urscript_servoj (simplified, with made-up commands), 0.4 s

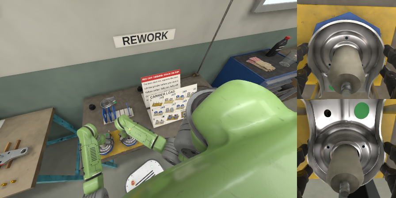R joints -24 -37 69 60 144 110 -85, 377 -65 60, 0 0 -100, -28 -96 0, 110, tips 18 -64 147, 18 62 147, -18 62 147, -18 -63 147. L joints -13 -8 23 88 134 128 40, 433 118 60, 0 0 -100, 29 96 0, 109, tips 18 62 147, 18 -63 147, -18 -64 147, -18 62 147. Torso joints 835. Base. Camera 94 -43 854, 49 -35 -80, -57 -82 0
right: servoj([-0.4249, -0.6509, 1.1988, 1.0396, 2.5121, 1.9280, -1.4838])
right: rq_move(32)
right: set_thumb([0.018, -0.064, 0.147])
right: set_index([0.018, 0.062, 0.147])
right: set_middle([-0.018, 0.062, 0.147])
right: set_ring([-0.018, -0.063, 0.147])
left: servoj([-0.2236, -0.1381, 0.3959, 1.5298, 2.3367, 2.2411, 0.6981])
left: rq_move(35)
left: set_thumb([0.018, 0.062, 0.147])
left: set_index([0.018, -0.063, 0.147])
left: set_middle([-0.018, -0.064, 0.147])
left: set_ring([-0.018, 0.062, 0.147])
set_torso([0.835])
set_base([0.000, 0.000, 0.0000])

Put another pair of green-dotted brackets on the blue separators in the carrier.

right: servoj([-0.4266, -0.6797, 1.2420, 1.0601, 2.4857, 1.9761, -1.5072])
right: rq_move(26)
right: set_thumb([0.018, -0.065, 0.147])
right: set_index([0.018, 0.063, 0.147])
right: set_middle([-0.018, 0.063, 0.147])
right: set_ring([-0.018, -0.065, 0.147])
left: servoj([-0.2223, -0.1550, 0.4384, 1.5456, 2.2910, 2.3113, 0.6508])
left: rq_move(29)
left: set_thumb([0.018, 0.063, 0.147])
left: set_index([0.018, -0.064, 0.147])
left: set_middle([-0.018, -0.065, 0.147])
left: set_ring([-0.018, 0.064, 0.147])
set_base([0.000, 0.000, 0.0001])
